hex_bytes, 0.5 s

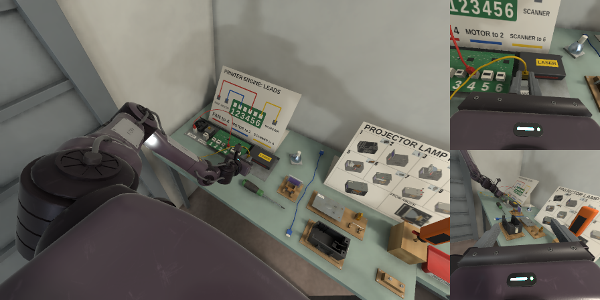R 482 583 -30, -35 7 93, 88 -31 36, 110. L 102 708 506, 51 50 70, 81 0 -59, 14. Base. Head 40 52. Camera 759, 0 79 61, 100 0 0

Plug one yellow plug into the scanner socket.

8077F87FB8008008000008078007F8804805806BD3800800800800800
